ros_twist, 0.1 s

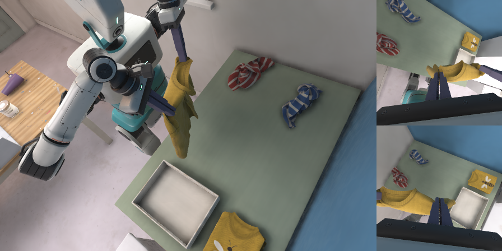R 408 -109 447, 25 28 -93, 36 -92 -18, 3. L 324 81 467, 20 -23 -95, 46 -84 30, 4. Base. Camera 770 -321 1004, -43 30 -85, 80 57 -20

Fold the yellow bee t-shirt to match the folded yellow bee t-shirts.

right_twist: {linear: {x: 0.000, y: 0.000, z: 0.000}, angular: {x: 0.00, y: 0.00, z: 0.00}}
right_gripper: {position: 0.001}
left_twist: {linear: {x: 0.000, y: 0.000, z: 0.000}, angular: {x: 0.00, y: 0.00, z: 0.00}}
left_gripper: {position: 0.001}
cmd_vel: {linear: {x: 0.000, y: 0.000}, angular: {z: 0.00}}
